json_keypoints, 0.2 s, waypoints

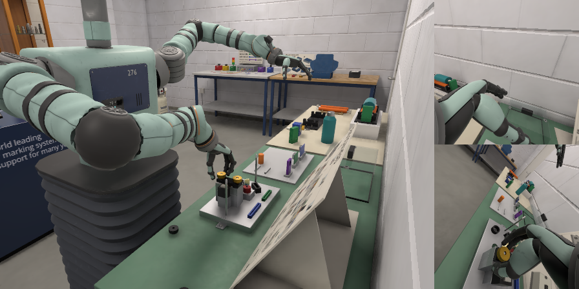R 315 112 105, -1 -2 -100, 38 92 -2, 36, tips 13 15 104, 20 64 105, 5 64 105. L 408 512 341, 49 -59 -64, -77 -64 0, 81, tips 13 9 104, 18 -86 105, 4 -88 105. Base. Camera 682 -500 469, -49 80 -36, 86 52 -2
{"right": {"points": [316.0, 114.3, 225.3, 304.5, 86.5, 105.8, 325.8, 138.1, 104.8], "thumb": [12.8, 15.1, 103.9], "index": [20.1, 63.6, 105.0], "middle": [5.5, 63.6, 104.7]}, "left": {"points": [349.0, 582.7, 417.7, 369.2, 479.9, 340.6, 446.7, 544.1, 340.9], "thumb": [13.0, 8.6, 103.5], "index": [17.9, -85.9, 105.3], "middle": [3.6, -87.7, 105.2]}, "base": [0.0, 0.0, 0.000]}

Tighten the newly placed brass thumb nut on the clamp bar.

{"right": {"points": [318.0, 115.1, 226.8, 317.1, 87.0, 106.9, 317.0, 142.6, 106.8], "thumb": [12.9, 15.2, 103.9], "index": [20.0, 63.7, 104.9], "middle": [5.5, 63.4, 104.7]}, "left": {"points": [349.0, 583.3, 417.4, 369.3, 480.5, 340.3, 446.7, 544.7, 340.6], "thumb": [12.9, 8.6, 103.5], "index": [17.9, -87.5, 105.4], "middle": [3.7, -87.3, 105.1]}}
